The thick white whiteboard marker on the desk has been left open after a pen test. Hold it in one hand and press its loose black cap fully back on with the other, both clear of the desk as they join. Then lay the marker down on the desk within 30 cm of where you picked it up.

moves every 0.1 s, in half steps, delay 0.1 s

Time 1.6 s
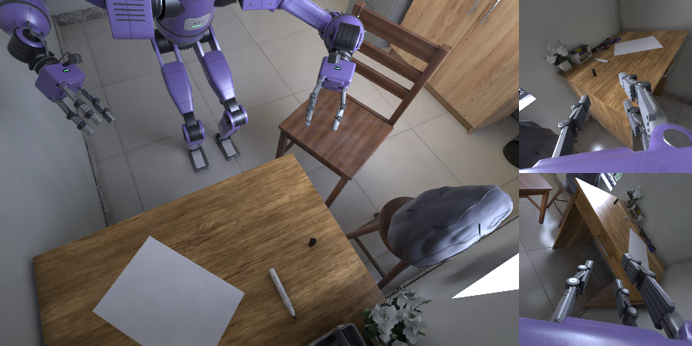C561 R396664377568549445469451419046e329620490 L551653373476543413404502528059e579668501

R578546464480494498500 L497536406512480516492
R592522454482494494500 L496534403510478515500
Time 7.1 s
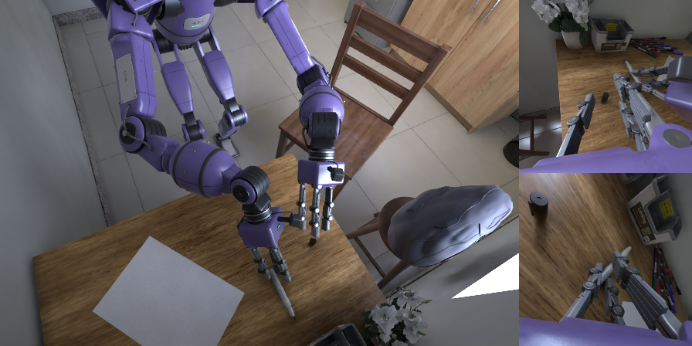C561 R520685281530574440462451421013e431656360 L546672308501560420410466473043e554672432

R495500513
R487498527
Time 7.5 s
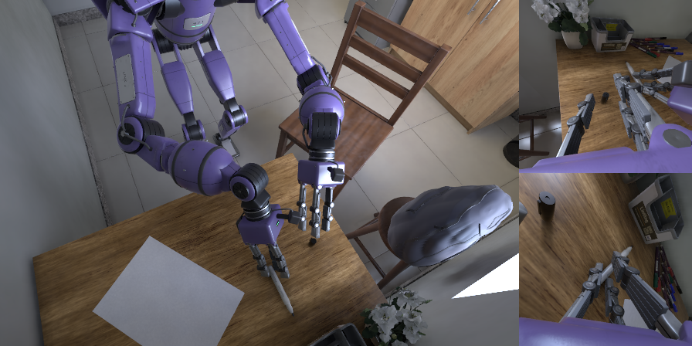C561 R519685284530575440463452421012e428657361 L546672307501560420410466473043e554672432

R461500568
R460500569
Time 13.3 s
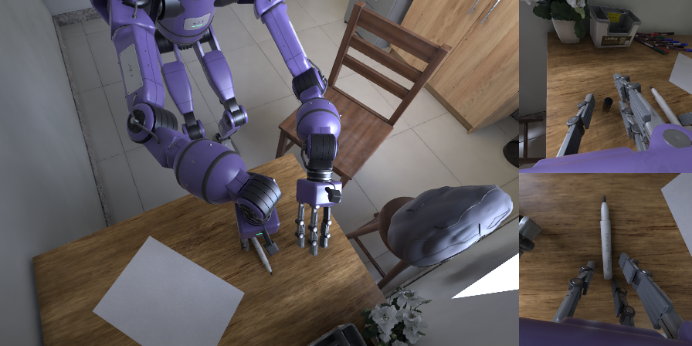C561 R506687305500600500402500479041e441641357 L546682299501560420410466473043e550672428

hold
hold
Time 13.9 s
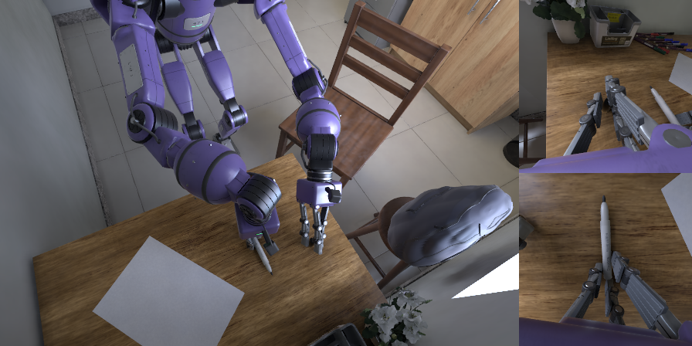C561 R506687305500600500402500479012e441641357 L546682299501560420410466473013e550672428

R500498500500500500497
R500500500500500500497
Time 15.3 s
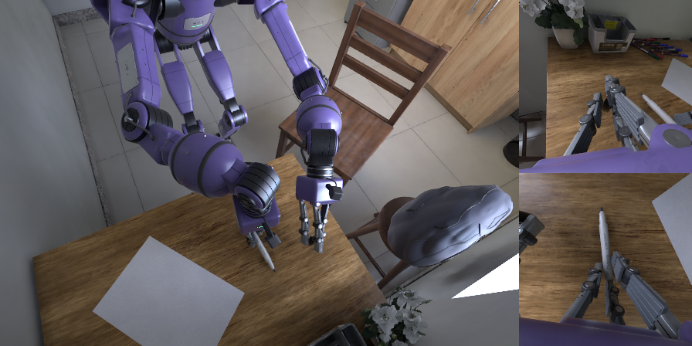C561 R506679305503600494403502474013e437639356 L545675298500561421411464472013e550669426

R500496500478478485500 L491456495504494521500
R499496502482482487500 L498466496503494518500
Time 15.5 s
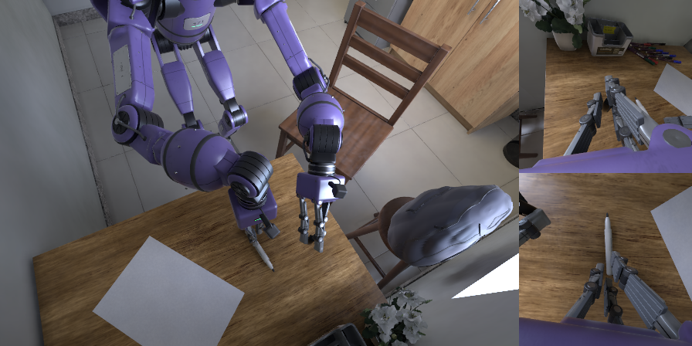C561 R506677305509599486406504466009e431642355 L543670298498562421414459470013e550666423

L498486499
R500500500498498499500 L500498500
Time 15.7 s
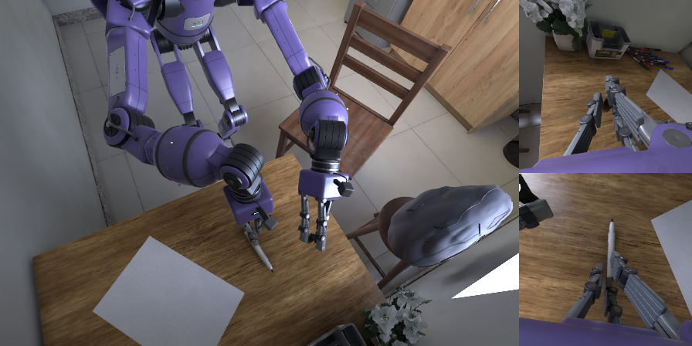C561 R506677305514597481408505460008e426644355 L543667297495563422417454468013e549664422

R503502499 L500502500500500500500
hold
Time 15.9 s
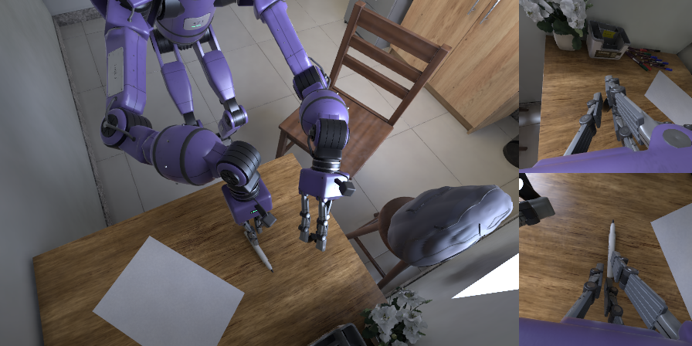C561 R505676305516596479409506458009e425645355 L543666297495563422418453467013e549664421

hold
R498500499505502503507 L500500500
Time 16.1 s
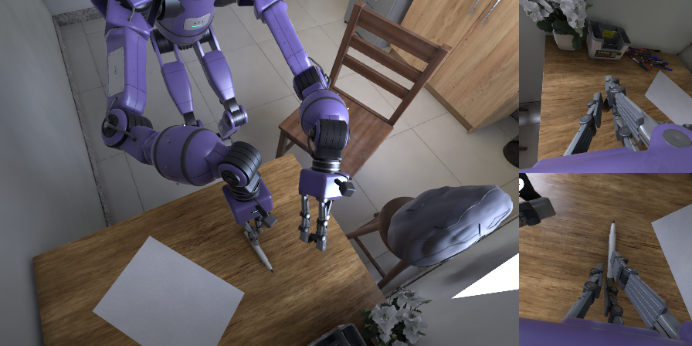C561 R506677305516596479409506458009e425645355 L543666297495563422418453467013e549664421

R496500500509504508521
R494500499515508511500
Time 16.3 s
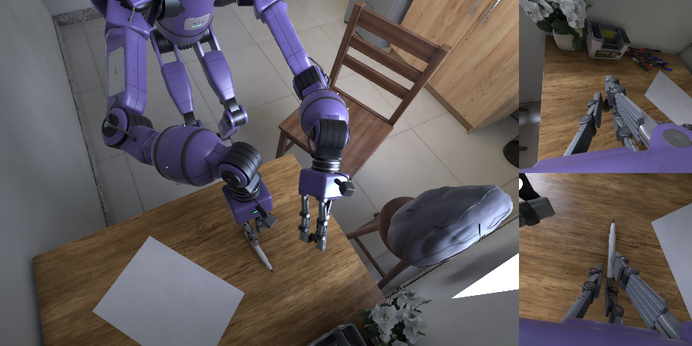C561 R506677305515597480409506459016e426644355 L543666297495563422418453467013e549664421

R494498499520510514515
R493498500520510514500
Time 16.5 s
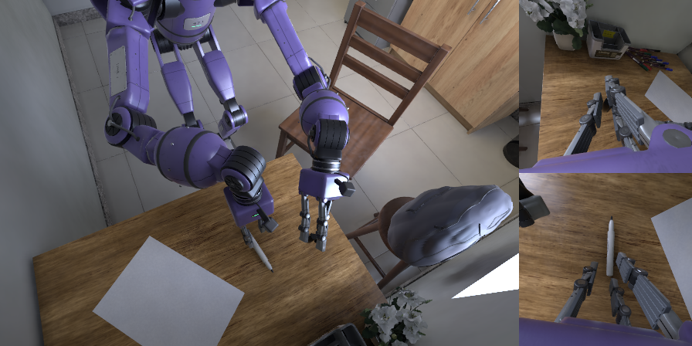C561 R505677305511598485408504462030e429642355 L543666297495563422418453467013e549664421

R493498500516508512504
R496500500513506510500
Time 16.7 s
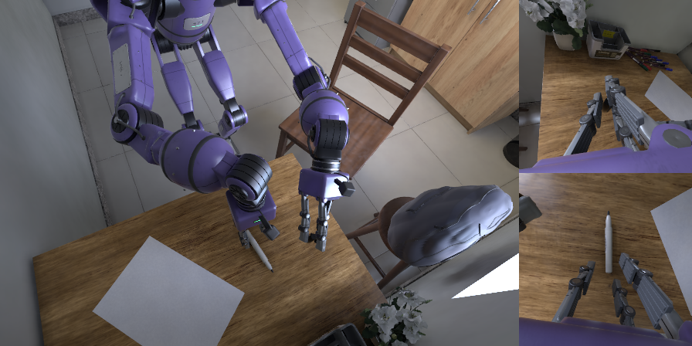C561 R504676305505600493406502465041e434639355 L543666297495563422418453467013e549664421

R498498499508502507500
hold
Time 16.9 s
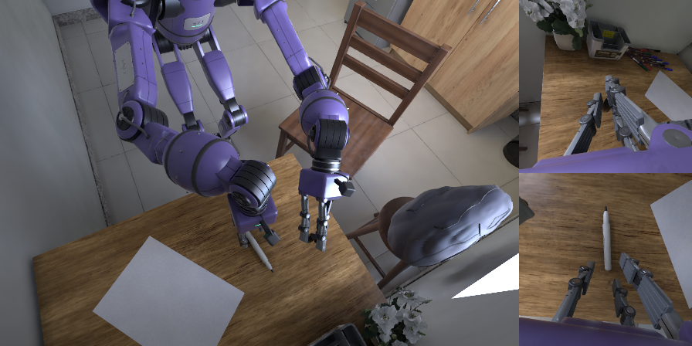C561 R503676305502600498405501468042e438637355 L543666297495563422418453467013e549664421

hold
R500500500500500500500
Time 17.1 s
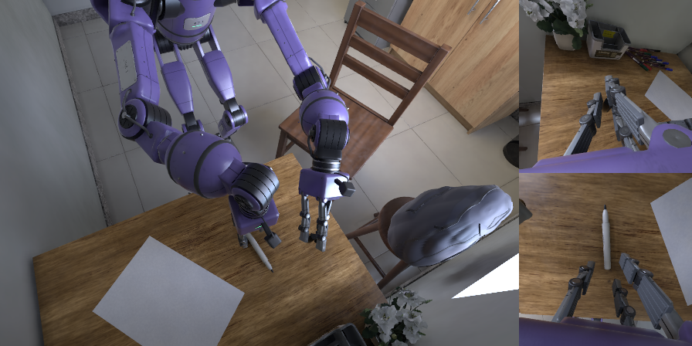C561 R503676305500600500405500468042e439636355 L543666297495563422418453467013e549664421

hold
hold
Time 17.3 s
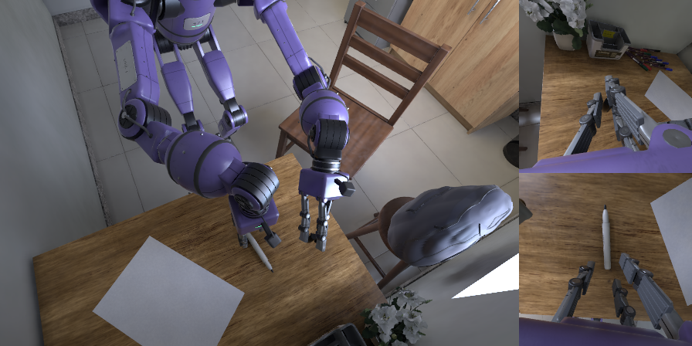C561 R503676305500600500405500468042e439636355 L543666297495563422418453467013e549664421

R500514500
R497528501
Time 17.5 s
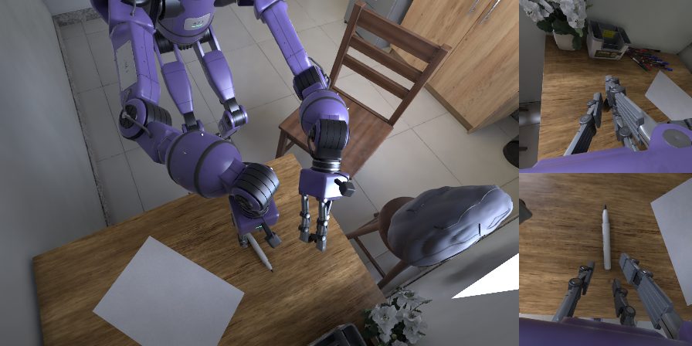C561 R504676305500600500405500468042e439636355 L543666297495563422418453467013e549664421

R497540501
R498540499
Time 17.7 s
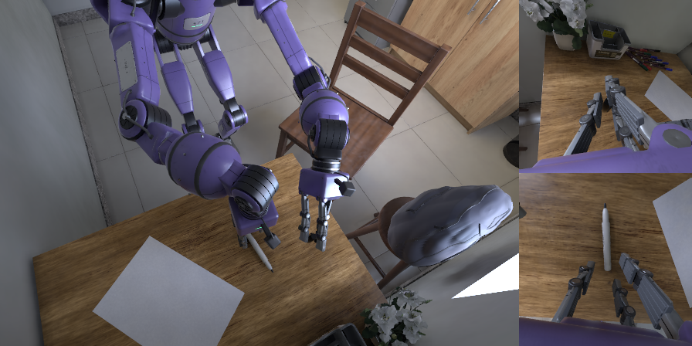C561 R503679305500600500405500468042e438637355 L543666297495563422418453467013e549664421

R500536500
R500524500
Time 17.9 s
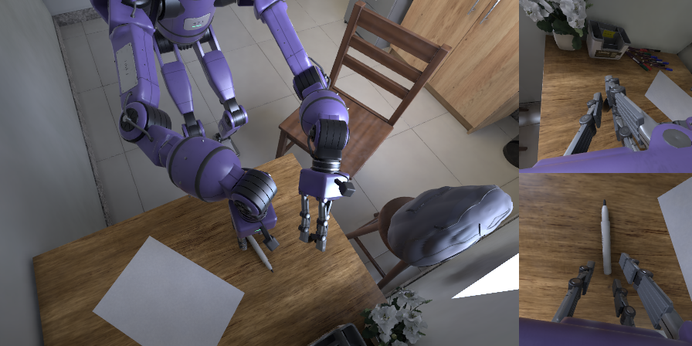C561 R503684305500600500405500468042e438639356 L543666297495563422418453467013e549664421

R500510500
hold
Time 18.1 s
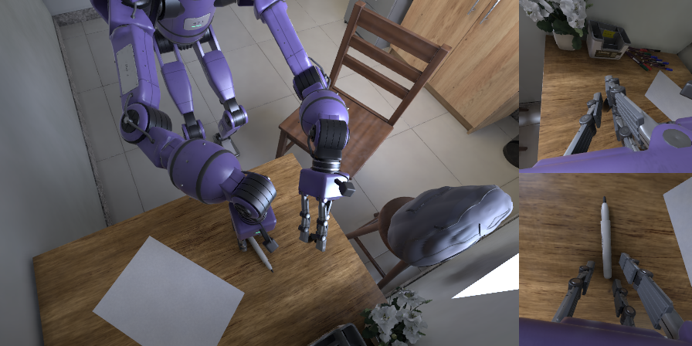C561 R503686305500600500405500468042e438641356 L543666297495563422418453467013e549664421

R500500500500500500468
hold
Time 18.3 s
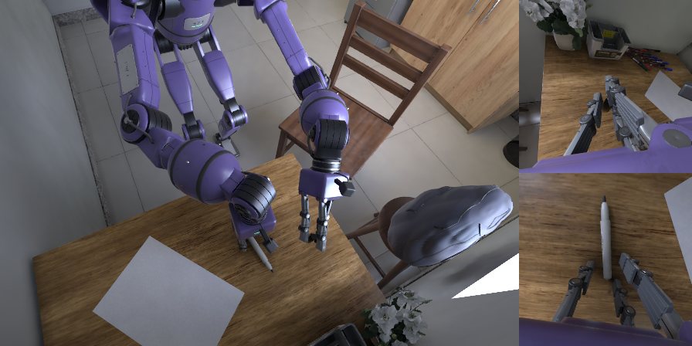C561 R503687305500600500405500468042e438641356 L543666297495563422418453467013e549664421

hold
hold
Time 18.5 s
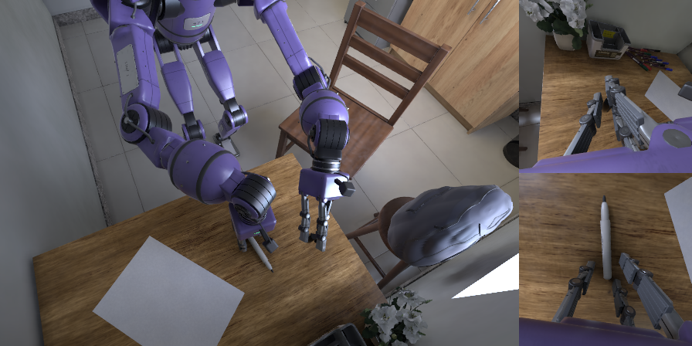C561 R503687305500600500405500468038e438641356 L543666297495563422418453467013e549664421

hold
hold
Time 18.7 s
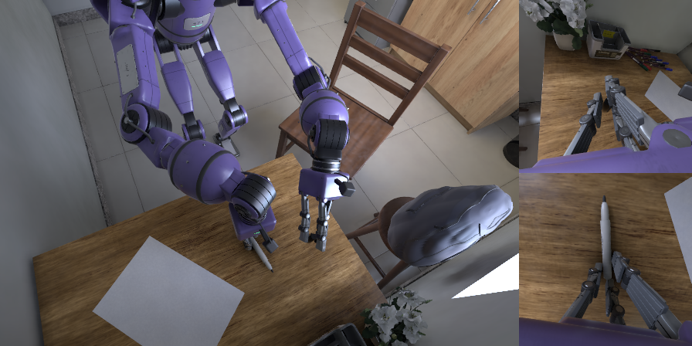C561 R503687305500600500405500468012e438641356 L543666297495563422418453467013e549664421

R500500500500500500497
hold
R500500500500500500497
R500500500500500500497
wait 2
R500482500 L498494499501498503500
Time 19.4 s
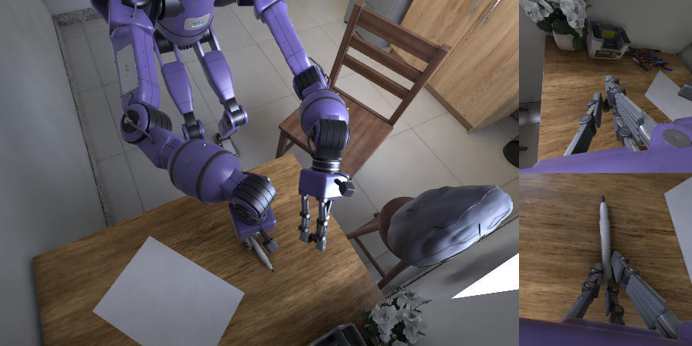C561 R503687305500600500405500468012e438641356 L543666297495563422418453467013e549664421

R500466500498498499500 L495488497502498508500
R501456498491494495500 L491484495503498511500
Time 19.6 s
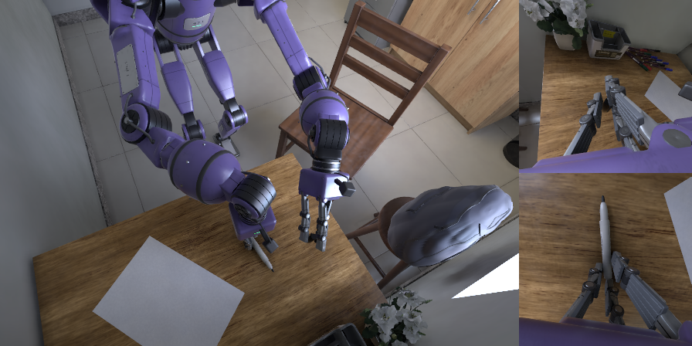C561 R503686305500600500405500468012e438640356 L543666297494563423419452467013e549664421

R498458499484488491500 L491482495503496511500
R498472499480482486500 L491480492503494515500
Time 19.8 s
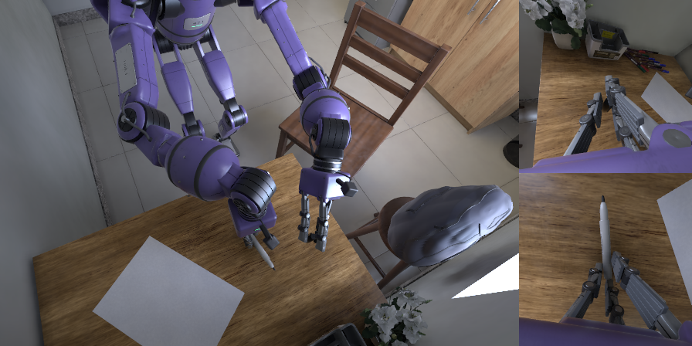C561 R503681305502600497406501466012e436639355 L542664297492564423421449466013e548662420

R498486499477478484500 L489474491503494518500
R499494497475478483500e441534503 L487472490505494519500
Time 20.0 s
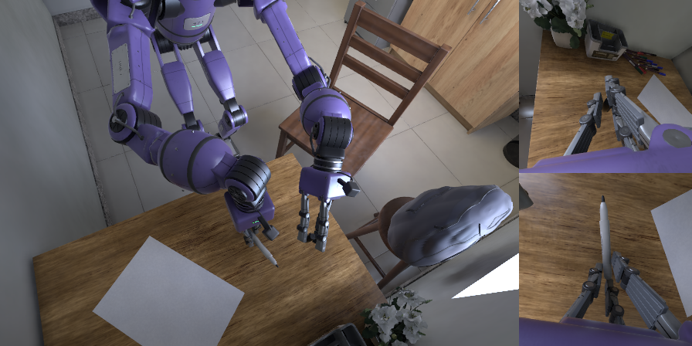C561 R503677305507599489409502460012e431640355 L541662296491564424425445463013e548661418

R499492497475478483500 L487472490505494519500
R498494499475478483500 L485468489502494520500
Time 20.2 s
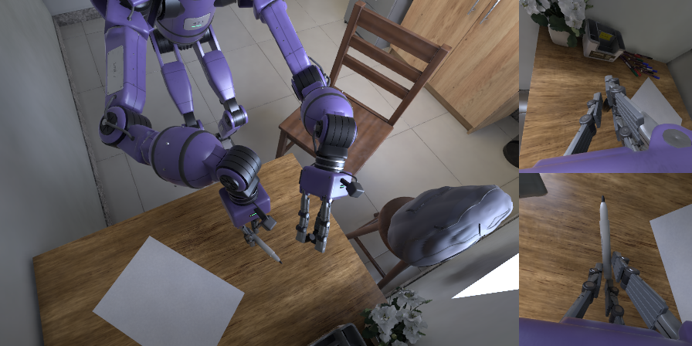C561 R503676304514597481413503452012e424643355 L539659295488565425430441460013e547658416

R498492499475478483500 L486470492504494521500
R498494499475478483500 L487472495504494521500
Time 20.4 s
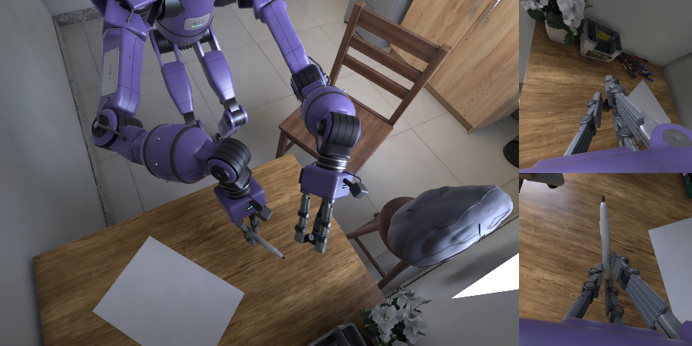C561 R503676304522594473417503444012e418646355 L538656294484565425436436458013e545656414

R499492497476478482500 L488474500504494521500
R499494497476478482500 L490476506502494520500
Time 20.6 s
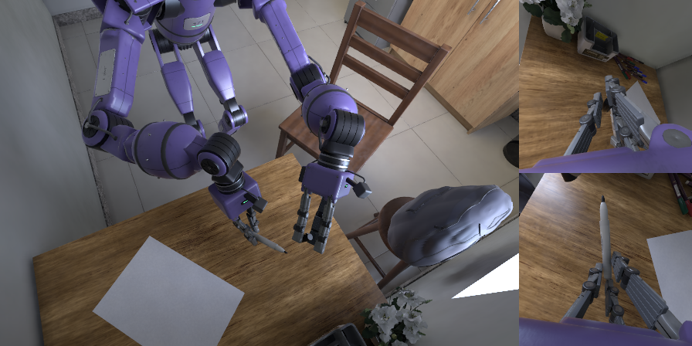C561 R503675304528590467421502439012e411649356 L537653293482565426440433456013e544654412

R498494499473480482500 L492480507503494518500
R498494499473480482500 L491484511504496516500
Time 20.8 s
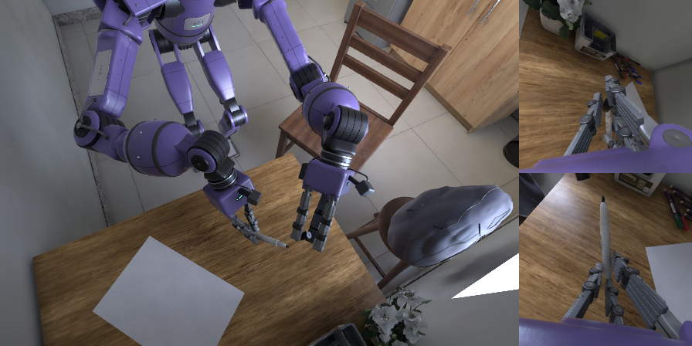C561 R503674304539583460428501431012e405651358 L535650294477564427448428453013e544653412

R497496498475478483500 L494486515503496515500
R497496498478480485500 L496488514502496513500
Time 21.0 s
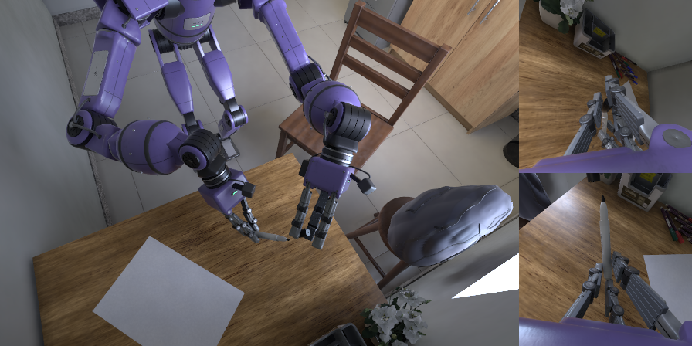C561 R502673304547576455433498425012e399653360 L534648295475564427454426451013e544653411

R497498498482484487500 L497494510503496511500
R499498497487488490500 L498494508502498508500
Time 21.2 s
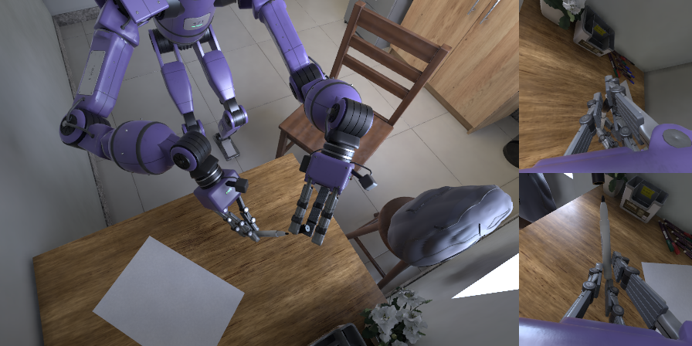C561 R502673304553571453438495422012e393655362 L534647296473563427457424450013e544654412

R499500497491494495500 L499496506501500505500
R500500500495498497500 L500498504
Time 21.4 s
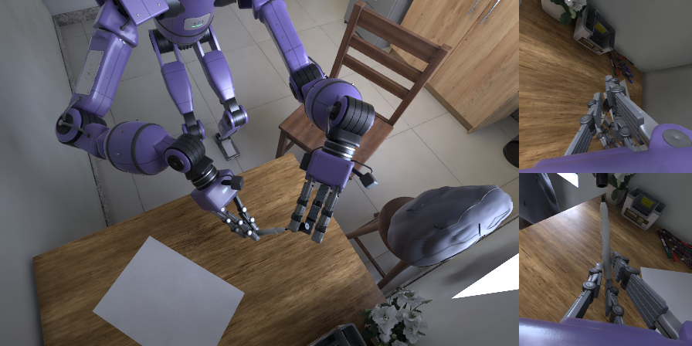C561 R502673303560564452443492418012e390656364 L533646297471563428461423449013e544654412

hold
hold
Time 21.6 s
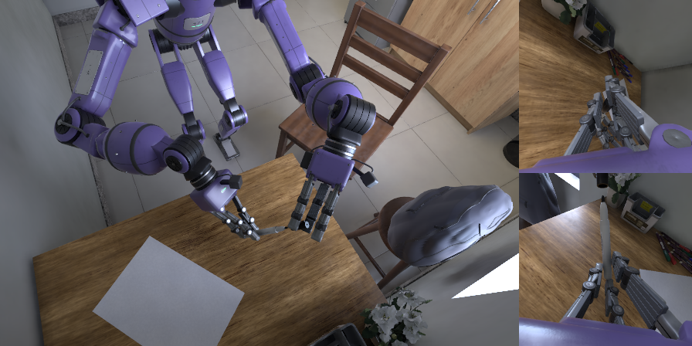C561 R502673303561563451444491418012e389657364 L533646298470563428462423449013e544654412

hold
L496502502499498502500
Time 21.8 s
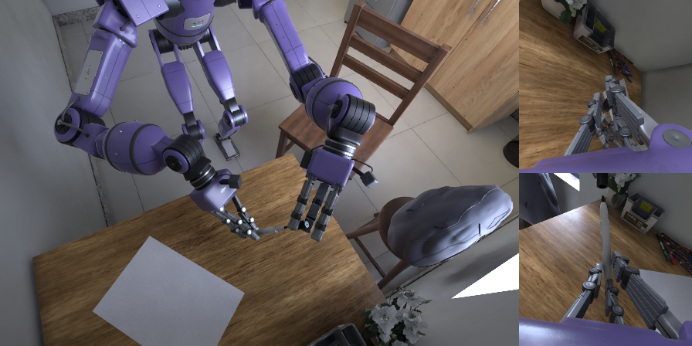C561 R502673303561562451444491418012e389657364 L533646298470563428462423449013e544654412

L490508506498496503500
L481518505
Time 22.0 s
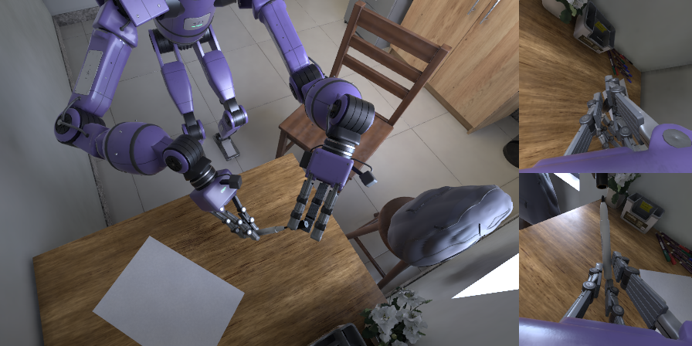C561 R502673303561563451444491418012e389657364 L533646298471562427463422449013e544655413

R500500500500500500494 L476526502
R500500500500500500494 L472528500e481526505
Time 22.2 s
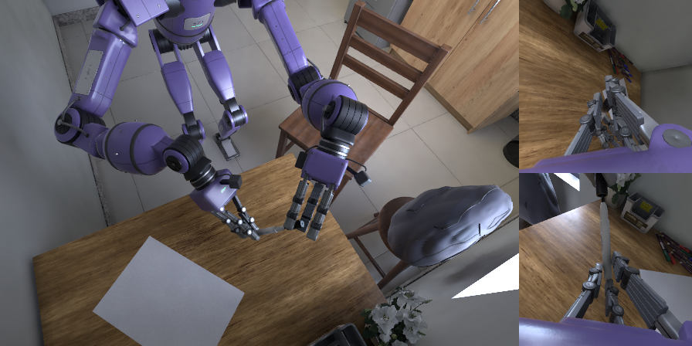C561 R502673303561563451444491418012e389657364 L531648299471562427464422449013e543657414

R500500500502500501494 L472526500498500499500
R501500503507502500500 L479522500495494488500
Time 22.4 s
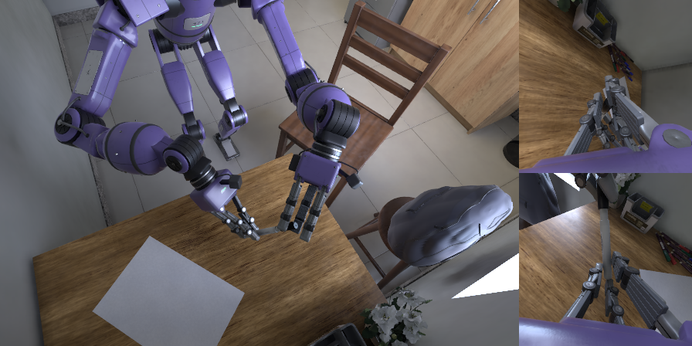C561 R502673303561563451444491418012e389657364 L528651299471561427464422449013e542660414

R503500506515506497500 L484514495494490478500
R504498509518506497500 L487512495492488474500
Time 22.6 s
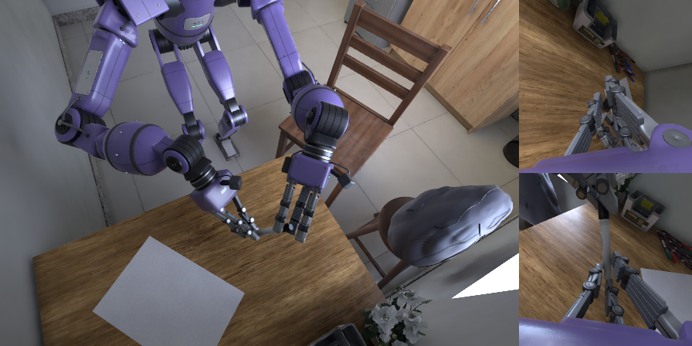C561 R502673303561564452443493418012e390657364 L526653299474561425462422449013e540663415

R505494507517506498500 L484514495491490472500
R508490507517506498500 L483516497489490471500e500516512
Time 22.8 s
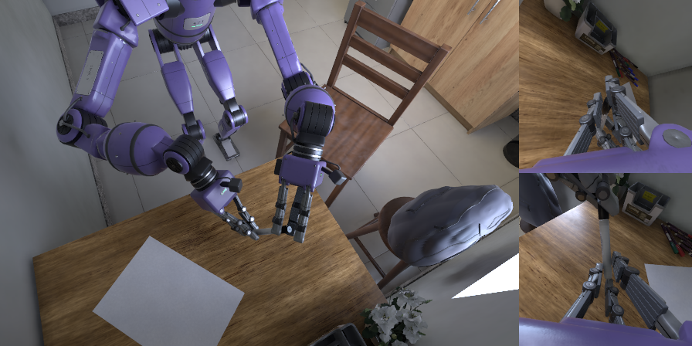C561 R502674305559568456440501420012e391657364 L525654298487560421456425450013e539665416

R509488508516506496500 L482518499490492473500e514508512
L477526503496496484500e520504514
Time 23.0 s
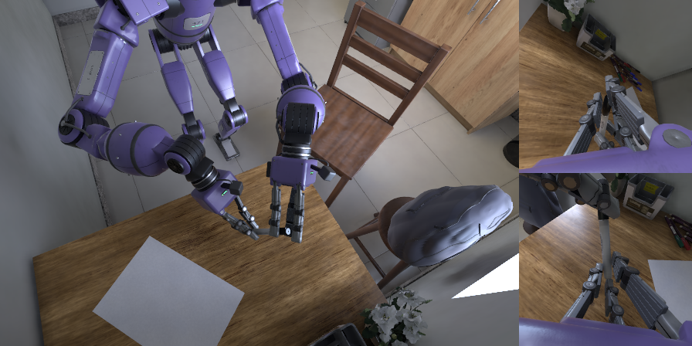C561 R502674305558571460438507422012e392656363 L523655298496557418450428452014e539666417

R506490501499500495500 L475530507500500496490e519500511
R505490499495498493500 L474530508e508506509
